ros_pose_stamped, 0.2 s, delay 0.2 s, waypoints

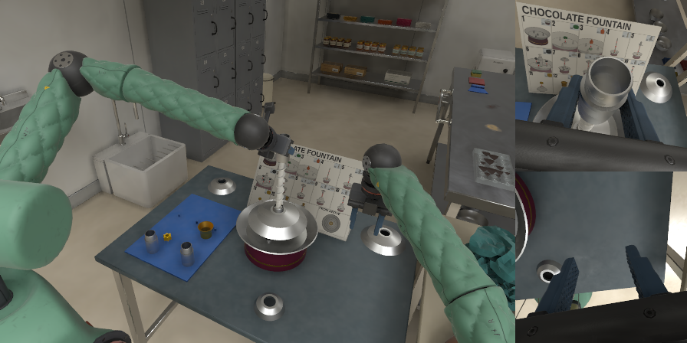R 708 -445 272, 1 0 -100, 9 -100 0, 54. L 769 -167 410, 81 -10 -57, -12 -99 0, 42. Base. Camera -51 -490 885, 76 37 -54, 46 -89 3
right_pose: {position: {x: 0.7079, y: -0.4451, z: 0.2719}, orientation: {x: -0.999, y: -0.046, z: -0.003, w: 0.000}}
right_gripper: {position: 0.0537}
left_pose: {position: {x: 0.7694, y: -0.1669, z: 0.4098}, orientation: {x: 0.886, y: -0.053, z: 0.460, w: 0.026}}
left_gripper: {position: 0.0417}
base: {forward: 0.0000, left: 0.0000, turn_left: 0.000}

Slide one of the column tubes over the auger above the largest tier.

right_pose: {position: {x: 0.7081, y: -0.4453, z: 0.2717}, orientation: {x: -0.999, y: -0.049, z: 0.000, w: 0.000}}
left_pose: {position: {x: 0.7692, y: -0.1668, z: 0.3209}, orientation: {x: 0.885, y: -0.049, z: 0.462, w: 0.025}}
left_gripper: {position: 0.0318}
